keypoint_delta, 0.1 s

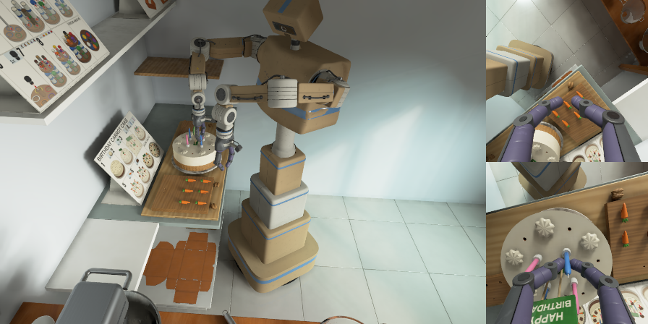R -194 880 1296, 0 100 0, -31 0 -95, 4, tips 0 -11 146, 0 10 146. L -52 772 946, 0 100 0, -66 0 -75, 12, tips 0 15 146, 0 -14 147. Base. Camera 1893, 2 62 78, 100 -3 0

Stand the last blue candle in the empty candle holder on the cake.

R500502500499501497502501505t500499500i500499500 L500500500503500503497500497i500500500 B500500500
